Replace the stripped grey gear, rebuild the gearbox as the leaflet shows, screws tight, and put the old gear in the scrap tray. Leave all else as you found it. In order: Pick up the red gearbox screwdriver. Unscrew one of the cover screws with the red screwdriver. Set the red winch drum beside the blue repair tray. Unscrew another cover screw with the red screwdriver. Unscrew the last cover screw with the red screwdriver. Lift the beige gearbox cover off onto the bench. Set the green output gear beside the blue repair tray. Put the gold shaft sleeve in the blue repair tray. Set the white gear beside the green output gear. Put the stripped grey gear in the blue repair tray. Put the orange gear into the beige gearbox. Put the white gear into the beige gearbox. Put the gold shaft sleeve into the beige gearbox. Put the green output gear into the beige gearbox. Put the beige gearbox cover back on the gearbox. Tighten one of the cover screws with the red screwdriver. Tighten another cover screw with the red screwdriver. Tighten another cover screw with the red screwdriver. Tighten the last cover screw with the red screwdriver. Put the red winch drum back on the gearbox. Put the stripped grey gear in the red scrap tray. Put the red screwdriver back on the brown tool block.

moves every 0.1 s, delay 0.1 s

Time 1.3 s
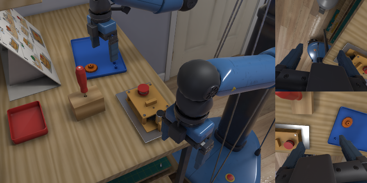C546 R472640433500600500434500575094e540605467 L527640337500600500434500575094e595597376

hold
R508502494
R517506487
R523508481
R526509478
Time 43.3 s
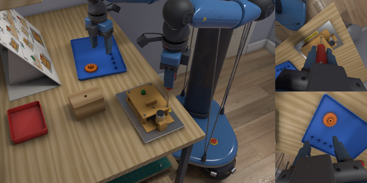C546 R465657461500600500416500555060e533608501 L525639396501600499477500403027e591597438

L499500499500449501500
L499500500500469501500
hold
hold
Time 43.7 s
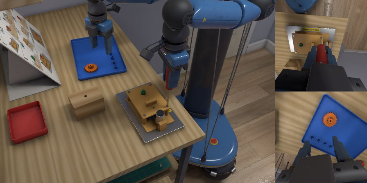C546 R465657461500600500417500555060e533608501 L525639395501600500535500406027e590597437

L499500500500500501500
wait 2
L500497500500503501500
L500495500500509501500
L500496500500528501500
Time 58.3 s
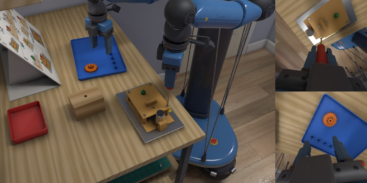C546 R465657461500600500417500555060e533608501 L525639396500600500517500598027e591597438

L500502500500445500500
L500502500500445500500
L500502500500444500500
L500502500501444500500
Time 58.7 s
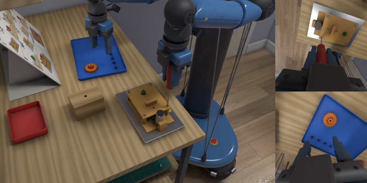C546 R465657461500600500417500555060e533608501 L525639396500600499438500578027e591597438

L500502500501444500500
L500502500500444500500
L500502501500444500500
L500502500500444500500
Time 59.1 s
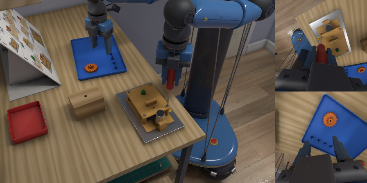C546 R465657461500600500416500555060e533608501 L525639396500600500400500505027e591597438

L500502500500445501500
L500502500500445501500
L500502500500444500500
L500502500500444500500
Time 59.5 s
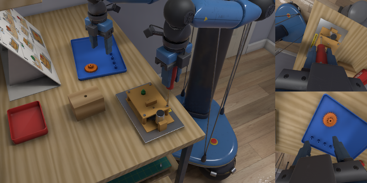C546 R465657461500600500416500555060e533608501 L525639396500600500430500429027e591597438

L500502500500444501500
L500502500500444501500
L500502500500448500500
L500502500500467500500
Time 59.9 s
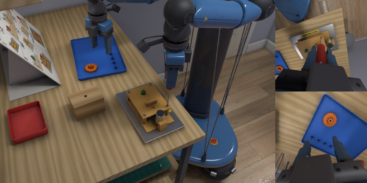C546 R465657461500600500416500555060e533608501 L525639396500600500507500400027e591597438

hold
hold
hold
L500498500500502500500
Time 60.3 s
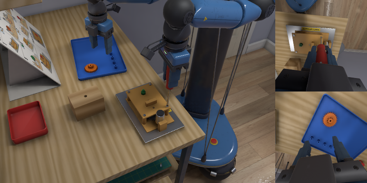C546 R465657461500600500417500555060e533608501 L525639396500600500535499406027e591597438

L500495500500509500500
L500495500500528500500
L500497500500546500500
L501499500500554500500
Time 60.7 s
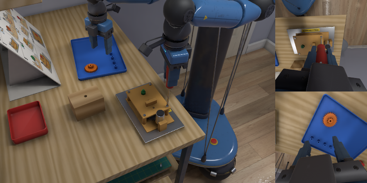C546 R465657461500600500417500555060e533608501 L525638396500600499514499401027e591597438

L501499500500556500500
L500499501500557500500
L500500501500557500500
L500500500500556500500
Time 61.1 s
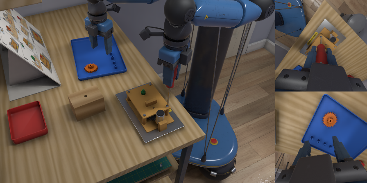C546 R465657461500600500417500555060e533608501 L525637396500600499434499425027e591597438

L500499500500556500500
L500499500500557499500
L501500500500557499500
L501500500500556500500
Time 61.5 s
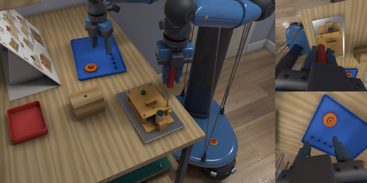C546 R465657461500600500417500555060e533608501 L525637396500600500400500502027e591597438

L501500500500556500500
L500499500500557500500
L500499500500557500500
L500499500500556500500
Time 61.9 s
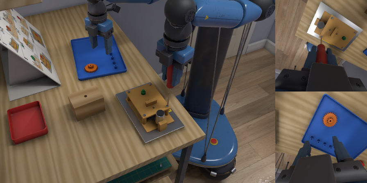C546 R465657461500600500417500555060e533608501 L525637396500600500438500578027e591597437

L500500500500556500500
L500500500500556500500
L500500500499556500500
L500500500499557500500
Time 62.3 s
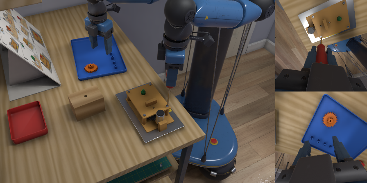C546 R465657461500600500417500555060e533608501 L525638396500600500520500598027e591597437

L500500500500557500500
L500502500500557500500
L500503500500552500500
L500504500500528500500
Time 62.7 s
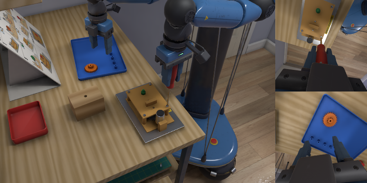C546 R465657461500600500417500555060e533608501 L525638395500600500588500547027e591597437

L500503500500503500500
L501503500499489500500
L501503500500481500500
L501502500500466500500
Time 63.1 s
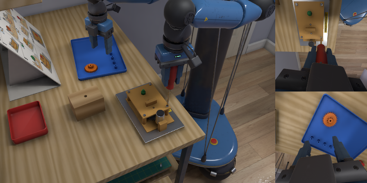C546 R465657461500600500417500555060e533608501 L525639396500600500595500531027e591597437

L500502500500451500500
L500502500500445500500
L501502500500445500500
L501502500500444500500
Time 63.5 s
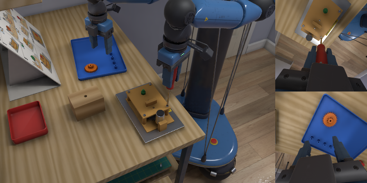C546 R465657461500600500417500555060e533608501 L525639396500600500556500583027e591597437

L500502500500444500500
L500502500500445500500
L500502500500444500500
L500502500500444500500
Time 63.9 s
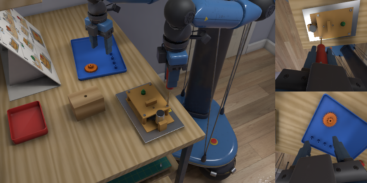C546 R465657461500600500417500555060e533608501 L525639396500600500476500597027e591597438

L500502500500444500500
L501502500500444500500
L501502500500444501500
L500502500500444500500
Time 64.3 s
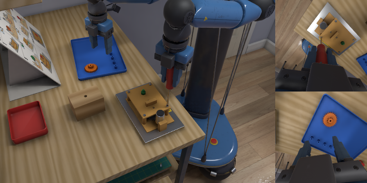C546 R465657461500600500417500555060e533608501 L525639396500600500411500546027e591597438

L500502500501444500500
L500502500500444500500
L500502500500444500500
L500502500500444500500
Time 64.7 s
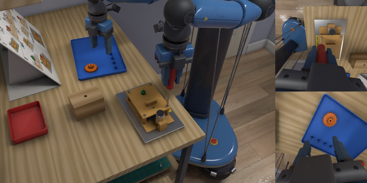C546 R465657461500600500416500555060e533608501 L525639396500600500407500464027e591597438

L501502500500445501500
L501502500500444501500
L500502500500444500500
L500502500500444500500
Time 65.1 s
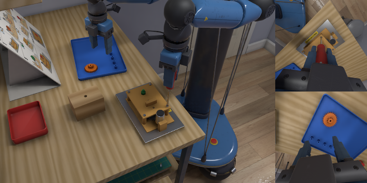C546 R465657461500600500416500555060e533608501 L525639396500600500466500406027e591597438

L500502500500448500500
L500502500500468500500
hold
hold
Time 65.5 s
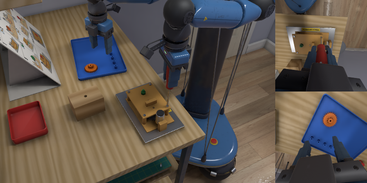C546 R465657461500600500417500555060e533608501 L525639396500600500533500406027e591597437

hold
L501498500500502501500
L501495500500508500500
L500495500500527500500
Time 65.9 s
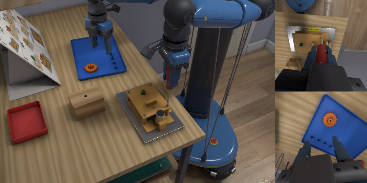C546 R465657461500600500417500555060e533608501 L525639396500600499533500406027e591597438

L499497500500547500500
L500499500500555500500
L500499500500556500500
L500500501500556500500
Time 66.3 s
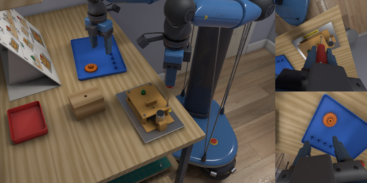C546 R465657461500600500417500555060e533608501 L525637396500600500472500404027e591597437

L500500501500556500500
L501499500500557500500
L501499500500557500500
L500500500500556499500
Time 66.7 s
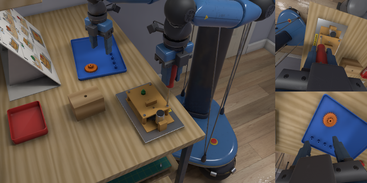C546 R465657461500600500417500555060e533608501 L525637396499600500409499460027e591597437

L500500500500557499500
L500499500500557500500
L501499500500556500500
L501500500500556500500
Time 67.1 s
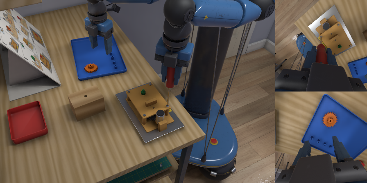C546 R465657461500600500417500555060e533608501 L525637396500600500410500544027e591597437

L501500500500557500500
L500500500500557500500
L500499500500556500500
L500499500500556500500
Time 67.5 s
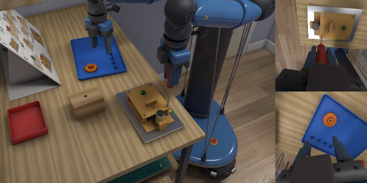C546 R465657461500600500417500555060e533608501 L525637396500600500477500597027e591597437

L500500500500557500500
L500500500499557500500
L500500500499556500500
L500502500500556500500
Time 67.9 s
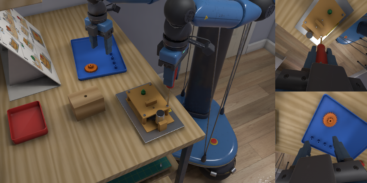C546 R465657461500600500417500555060e533608501 L525637395500600500560500580027e591597437

L500504500500552500500
L500504500500528500500
L501503500500503500500
L501503500500489500500
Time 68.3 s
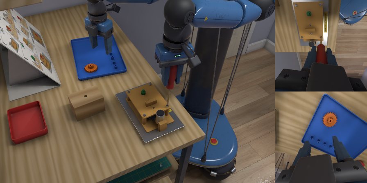C546 R465657461500600500417500555060e533608501 L525639396500600500597500524027e591597437

L501503500500481500500
L500502500500466500500
L500502500500451500500
L501502500500446500500
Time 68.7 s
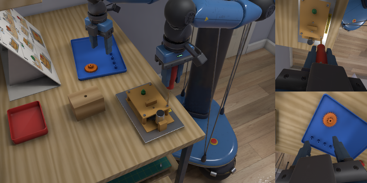C546 R465657461500600500417500555060e533608501 L525639396500600500585500553027e591597438

L501502500500445500500
L500502500500444500500
L500502500500444500500
L500502500500444500500
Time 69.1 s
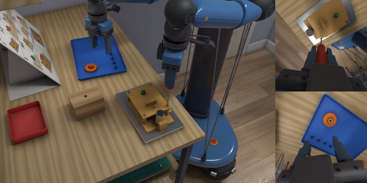C546 R465657461500600500417500555060e533608501 L525639396500600500517501598027e591597438

L501502500501444500500
L501502500501444500500
L500502500500444500500
L500502501500444500500
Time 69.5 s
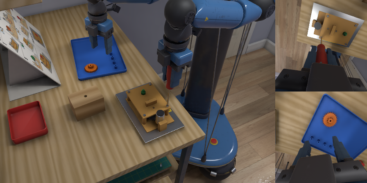C546 R465657461500600500417500555060e533608501 L525639396500600500438500578027e591597438

L500502501500444500500
L500502500500445500500
L500502500501444500500
L500502500501444500500
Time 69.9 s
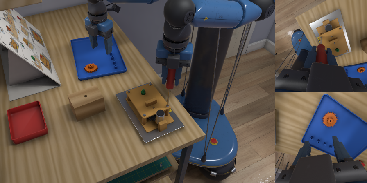C546 R465657461500600500417500555060e533608501 L525639396500600499400500505027e591597438

L500502500500444500500
L500502500500444500500
L500502500500444501500
L500502500500444501500
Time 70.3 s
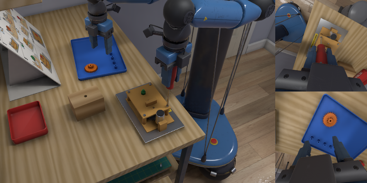C546 R465657461500600500417500555060e533608501 L525639396500600500430500429027e591597437

L500502500500445500500
L500502500500445500500
L500502500500448500500
L500502500500467500500
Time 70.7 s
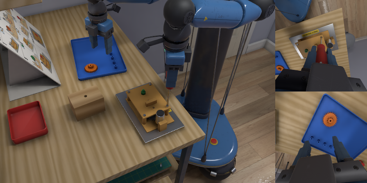C546 R465657461500600500417500555060e533608501 L525639396500600500507500400027e591597437

hold
hold
hold
L500498500500502500500
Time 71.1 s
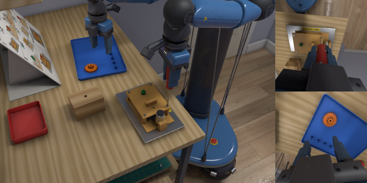C546 R465657461500600500417500555060e533608501 L525639396500600500535500406027e591597437

L500495500500508500500
L500495500500527500500
L500497500500547500500
L501499501500555500500
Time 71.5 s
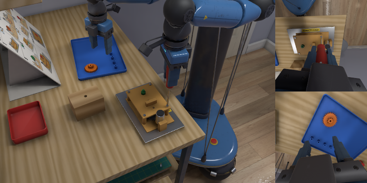C546 R465657461500600500417500555060e533608501 L525637395500600500514500401027e591597437

L501499501500556500500
L500500501500556500500
L500500500500557500500
L500500500500557500500
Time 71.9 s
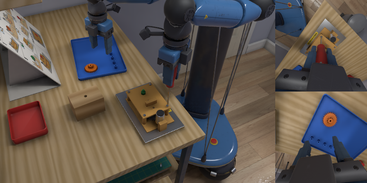C546 R465657461500600500417500555060e533608501 L525637396500600500434500425027e591597438

L500499500500556500500
L501499500500556500500
L501499500500556500500
L501500500500557499500
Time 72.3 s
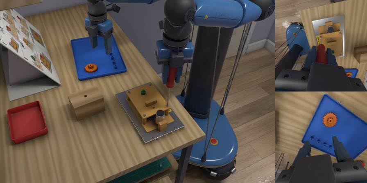C546 R465657461500600500417500555060e533608501 L525637396500600500400500502027e591597438

L500500500500557499500
L500499500500556500500
L500499500500556500500
L500500500500557500500
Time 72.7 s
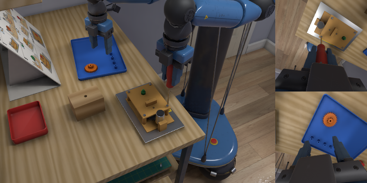C546 R465657461500600500417500555060e533608501 L525637396500600500437500578027e591597437

L500500500500557500500
L501499500500556500500
L501499500500556500500
L500500500500557500500
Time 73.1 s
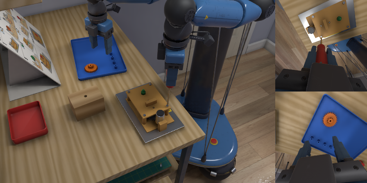C546 R465657461500600500417500555060e533608501 L525637396500600500520500598027e591597437

L500501500500557500500
L499502500499556500500
L500503500499552500500
L500504500500528500500
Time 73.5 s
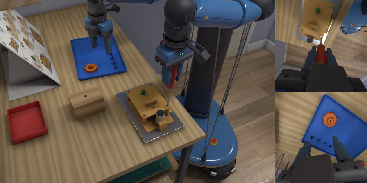C546 R465657461500600500417500555060e533608501 L525638395500600500588500547027e591597437

L500503500500503500500
L501503500500489500500
L501502500500481500500
L501502500500466500500
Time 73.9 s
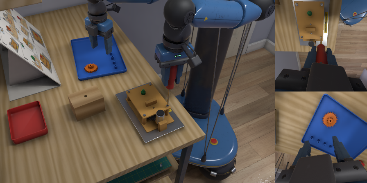C546 R465657461500600500417500555060e533608501 L525639396500600500595500531027e591597437

L500502500500452500500
L500502500500446500500
L501502500500444500500
L501502500500444500500
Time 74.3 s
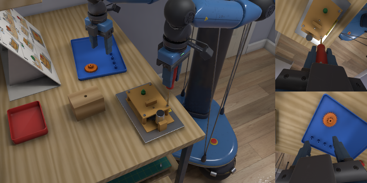C546 R465657461500600500417500555060e533608501 L525639396500600500557500582027e591597438

L500502500500444500500
L500502500500444500500
L500502500500445500500
L500502500500444500500
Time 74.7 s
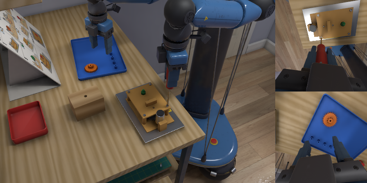C546 R465657461500600500417500555060e533608501 L525639396500600500475500597027e591597438

L500502500500444500500
L501502500500444501500
L501502500500444501500
L500502500500444500500
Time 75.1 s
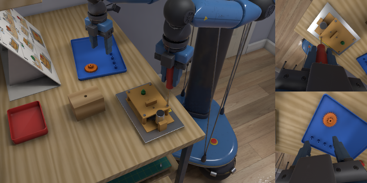C546 R465657461500600500416500555060e533608501 L525639396500600499411500546027e591597438

L500502500501444500500
L500502500501445500500
L500502500500445500500
L500502500500444500500
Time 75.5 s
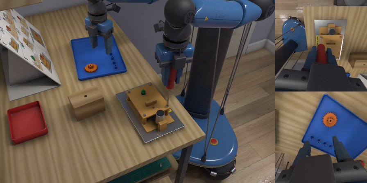C546 R465657461500600500416500555060e533608501 L525639396500600500407500464027e591597437

L500502500500444500500
L500502500500444500500
L500502500500444500500
L500502500500444501500
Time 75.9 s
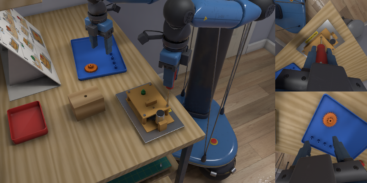C546 R465657461500600500417500555060e533608501 L525638396500600500466500406027e591597437

L500502500500448501500
L500502500500468500500
hold
L500502500500498500500
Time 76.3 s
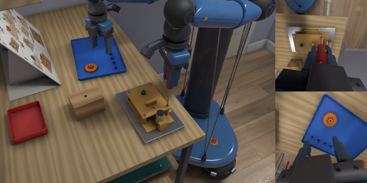C546 R465657461500600500417500555060e533608501 L525638396500600500533500406027e591597437

hold
L500501500
L500498500500502501500
L500495500500508500500
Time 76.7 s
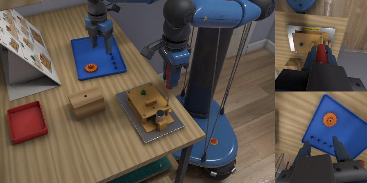C546 R465657461500600500417500555060e533608501 L525638396500600500534500406027e591597437

L500495500500526500500
L500497500500545500500
L501499501500553500500
L500499501500554500500
